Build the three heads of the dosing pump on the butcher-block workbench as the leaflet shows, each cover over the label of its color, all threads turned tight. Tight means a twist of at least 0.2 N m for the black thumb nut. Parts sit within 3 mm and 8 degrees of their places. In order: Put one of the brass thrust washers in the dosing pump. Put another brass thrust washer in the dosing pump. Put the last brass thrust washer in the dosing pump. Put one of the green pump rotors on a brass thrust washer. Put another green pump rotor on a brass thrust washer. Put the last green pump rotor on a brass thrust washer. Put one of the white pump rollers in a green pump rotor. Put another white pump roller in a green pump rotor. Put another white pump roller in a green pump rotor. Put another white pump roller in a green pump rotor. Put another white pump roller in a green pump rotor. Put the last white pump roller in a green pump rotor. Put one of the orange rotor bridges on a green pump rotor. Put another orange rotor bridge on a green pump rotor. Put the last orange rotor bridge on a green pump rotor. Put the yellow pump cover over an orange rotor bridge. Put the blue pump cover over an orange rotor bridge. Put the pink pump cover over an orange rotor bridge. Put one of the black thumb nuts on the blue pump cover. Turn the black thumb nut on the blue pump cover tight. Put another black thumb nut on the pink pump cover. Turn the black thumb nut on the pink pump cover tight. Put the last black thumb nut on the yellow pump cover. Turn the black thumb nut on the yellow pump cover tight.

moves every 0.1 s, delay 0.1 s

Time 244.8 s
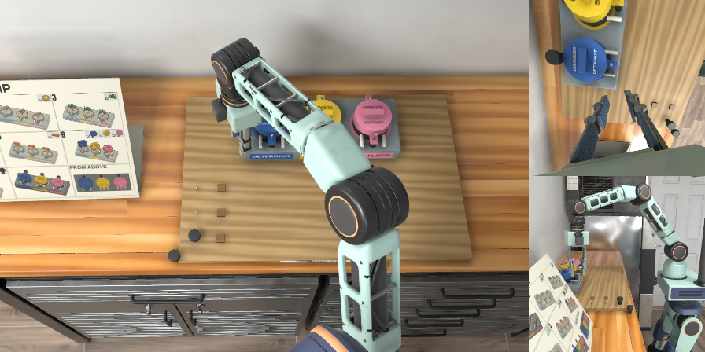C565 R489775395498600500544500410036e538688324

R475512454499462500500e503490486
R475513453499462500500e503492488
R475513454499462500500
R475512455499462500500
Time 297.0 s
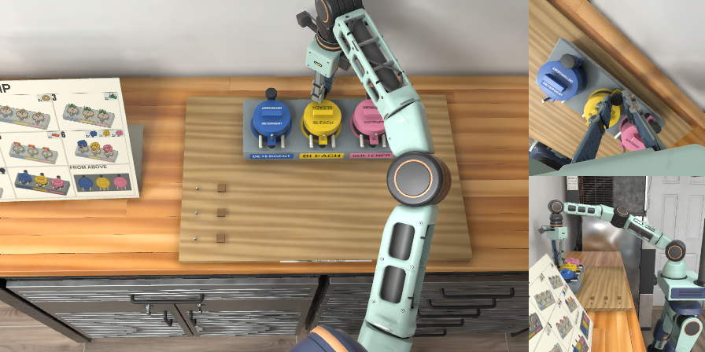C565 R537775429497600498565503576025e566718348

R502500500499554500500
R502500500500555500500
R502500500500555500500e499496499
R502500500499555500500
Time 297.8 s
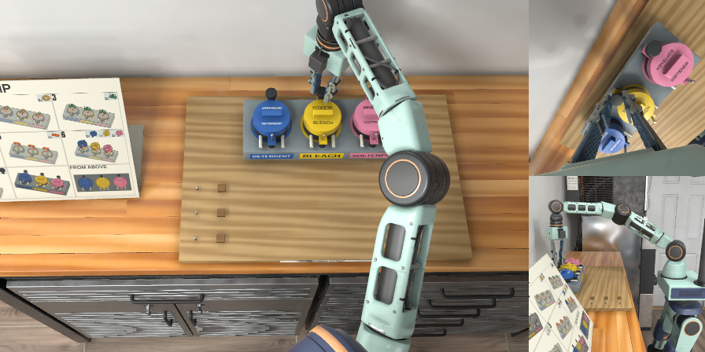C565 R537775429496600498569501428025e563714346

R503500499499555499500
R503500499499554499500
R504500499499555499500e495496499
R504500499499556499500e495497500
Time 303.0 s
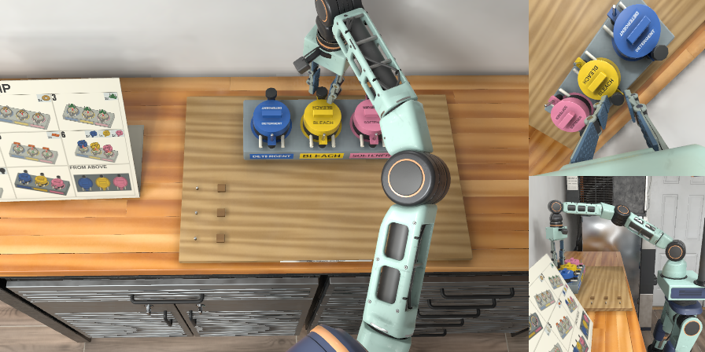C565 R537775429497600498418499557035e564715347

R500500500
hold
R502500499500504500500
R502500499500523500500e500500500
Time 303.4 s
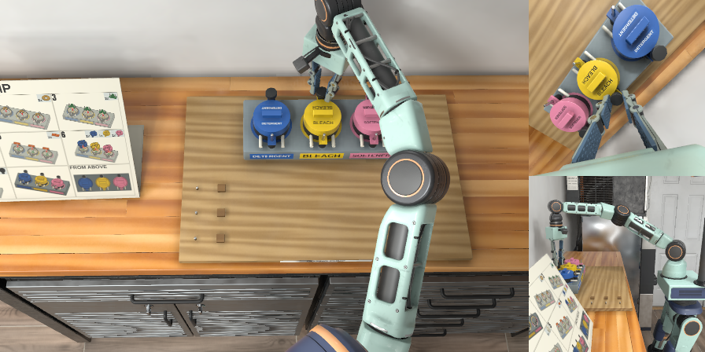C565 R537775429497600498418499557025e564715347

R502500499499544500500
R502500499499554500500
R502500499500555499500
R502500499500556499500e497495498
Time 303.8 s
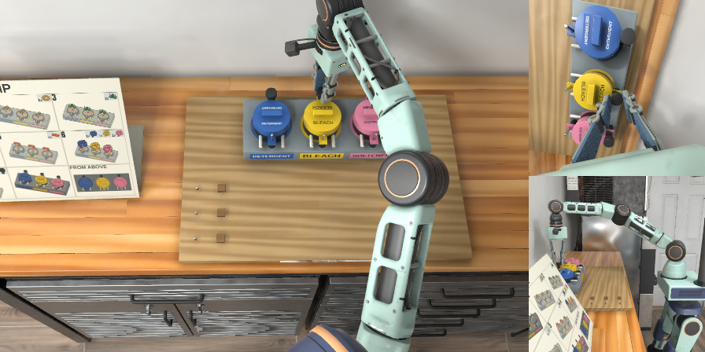C565 R537775429497600498469501595025e563714346

R502500499499555499500
R502500499499555499500
R502500499499556499500
R503500499499556499500e496497499
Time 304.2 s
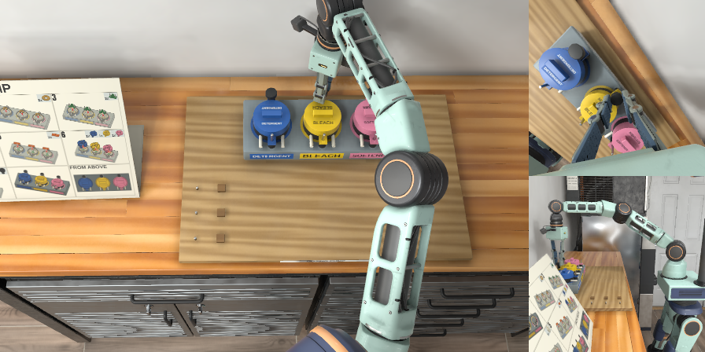C565 R537775429497600499549503587025e561712345

R503500499499555499500
R503500499499555500500
R503500499499555500500
R504500499499556500500
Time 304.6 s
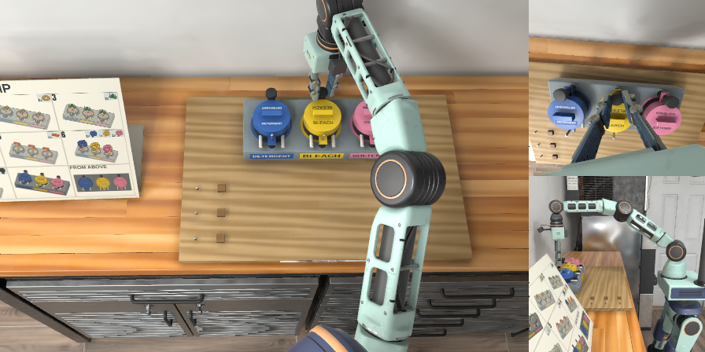C565 R537775429497600499597503522025e559709344

R504500499499556500500
R504500499499556500500e497499500
R504500499499556499500
R505500499499555499500
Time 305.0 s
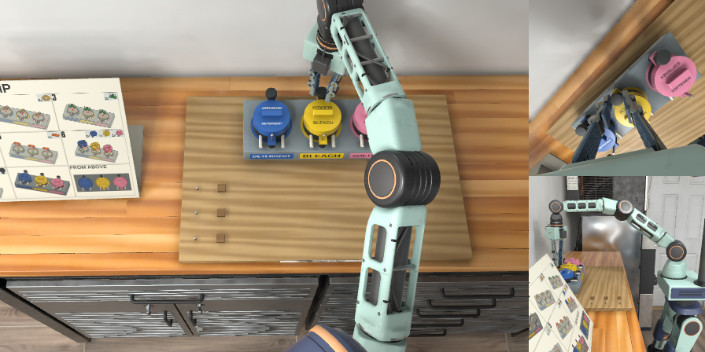C565 R536775429496600499582502443025e557708343

R505500499499556499500
R505500499499557499500
R506500498499556499500
R506500498498556498500
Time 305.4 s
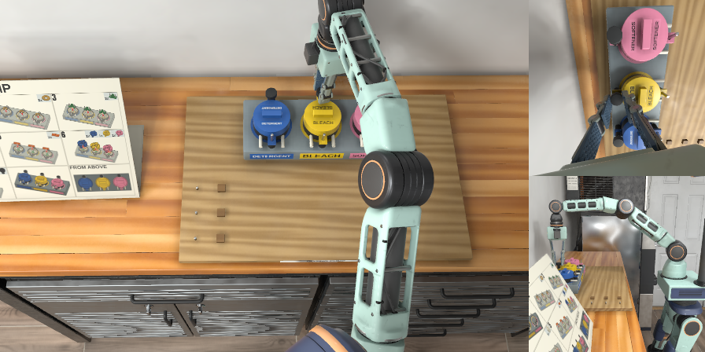C565 R536775429496600499514500401025e553706343

R506500498498557498500e494501501
R506500498498556499500
R506500498498556499500
R506500497497556499500
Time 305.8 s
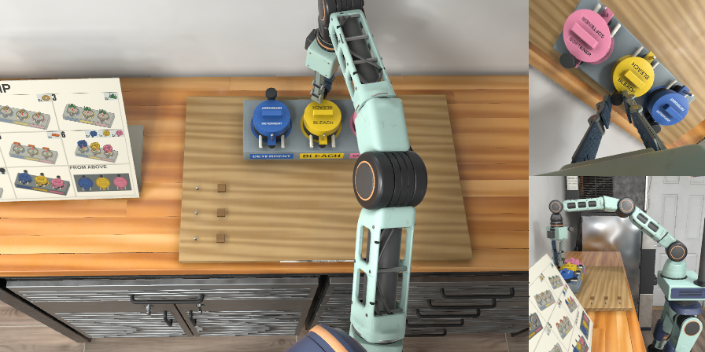C565 R536775430496600500436498423025e551705342

R506500497497552499500
R506500497498533499500
hold
R506499497499503500500
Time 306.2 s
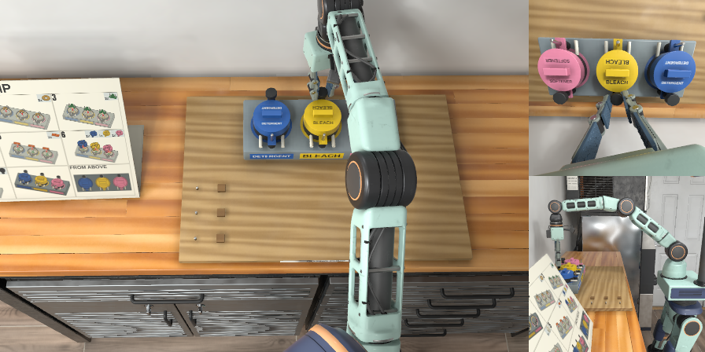C565 R536775430497600499404497472025e547704342

hold
R506499497498501500510
hold
R506499497499497500500
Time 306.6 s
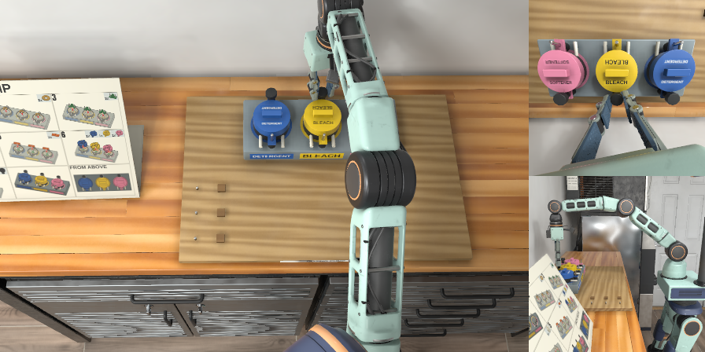C565 R536775429497600498404497473029e547705342

R503500499500478500500
R501501500500459500500
R500501500500451500500e509503502
R500500500500448501500
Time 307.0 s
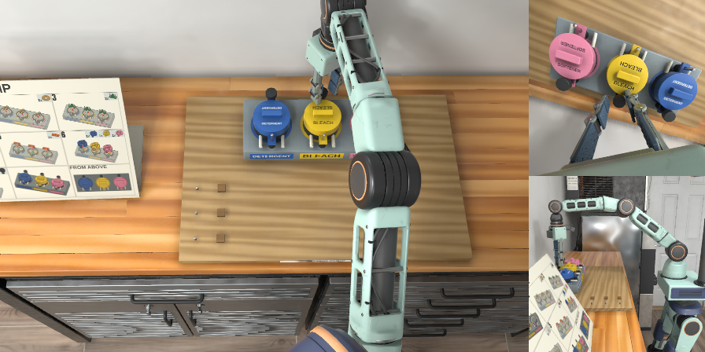C565 R538775429497600498423497437035e549705342

R500500500500448501500
R499500500500449501500
R499500500500448500500
R499500500501448500500
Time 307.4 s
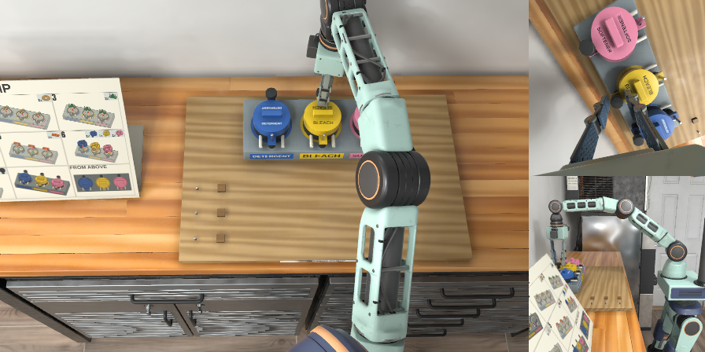C565 R537775429497600498491498400035e552706343

R500500500501448501500
R500500500500448501500e509505503
R500500501500448500500
R499500500500448500500
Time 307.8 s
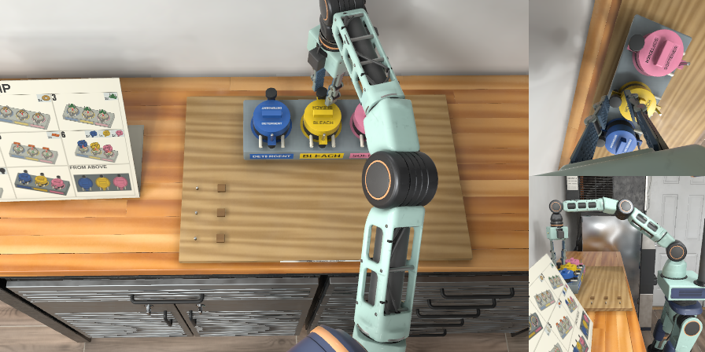C565 R538775429497600499564501423035e555707343

R499500499500448501500
R500500500500449501500
R500500501500449500500
R500500500500449500500e507506503
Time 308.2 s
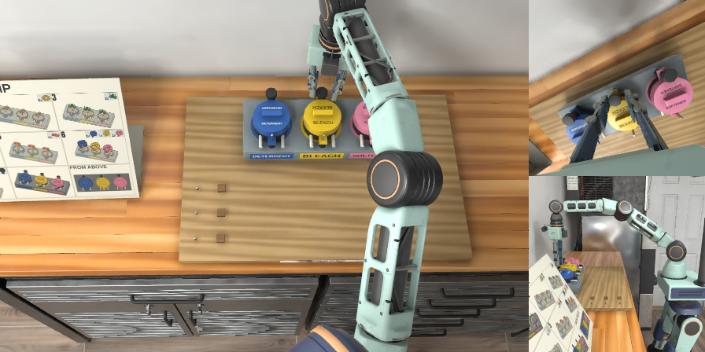C565 R537775429496600499600503491035e557708344

R500500500500448500500
R500501500500449500500
R499500500500448500500
R499500500500447500500
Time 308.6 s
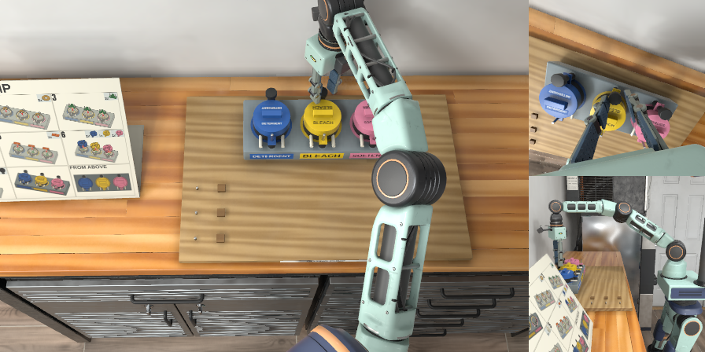C565 R537775429497600498576503564035e560710345

R500500500500449500500e506506503
R499500500500449501500
R500500500500448501500
R500500500500449500500
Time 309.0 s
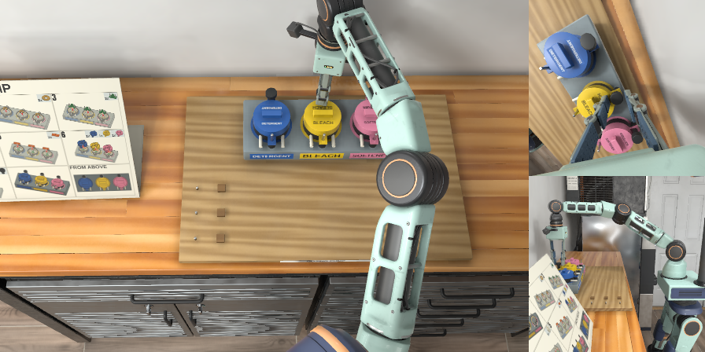C565 R537775429497600498517503598035e562713346

R499500500500448500500
R499500500500448500500
R500500500500448500500e506506502
R500500500500453500500
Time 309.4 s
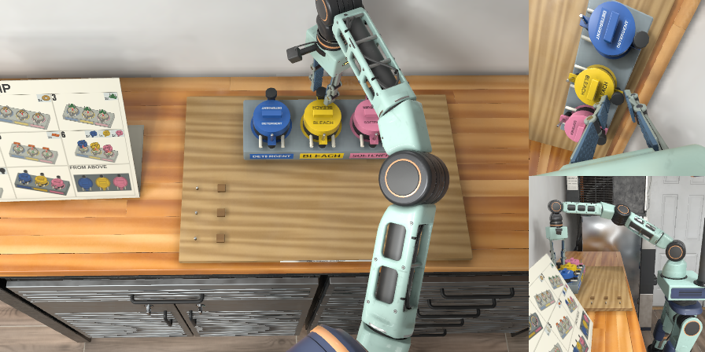C565 R537775429498600498435500576035e563714347

R500500501500471500500
R500500500500490500500
hold
hold
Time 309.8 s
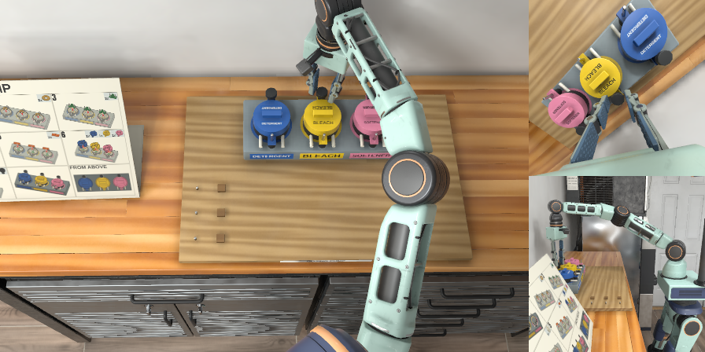C565 R537775429498600498412499548035e564716347

R500500500500500500481
hold
hold
R502500499500504500500
